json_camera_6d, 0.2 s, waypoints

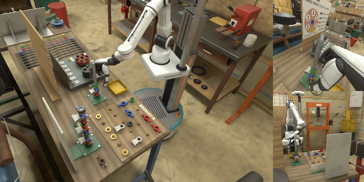R -256 -72 1223, -30 85 42, -79 -47 38, 69, tips 22 5 177, 22 129 178, 8 62 105, -14 57 94, -30 56 85. Base. Camera 983, 8 -70 -71
{"arm": {"position": [-0.256, -0.072, 1.223], "rotation": [-0.527, 0.218, -0.821, -0.793, -0.472, 0.384], "gripper": 0.069, "thumb": [0.022, 0.005, 0.177], "index": [0.022, 0.129, 0.178], "middle": [0.008, 0.062, 0.105], "ring": [-0.014, 0.057, 0.094], "little": [-0.030, 0.056, 0.085]}, "base": [0.000, 0.000, 0.000]}

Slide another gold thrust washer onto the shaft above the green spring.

{"arm": {"position": [-0.230, -0.087, 1.225], "rotation": [-0.518, 0.238, -0.822, -0.805, -0.462, 0.373], "gripper": 0.052, "thumb": [0.021, 0.017, 0.177], "index": [0.021, 0.117, 0.178], "middle": [0.008, 0.062, 0.105], "ring": [-0.014, 0.057, 0.094], "little": [-0.030, 0.056, 0.084]}, "base": [0.000, 0.000, 0.000]}
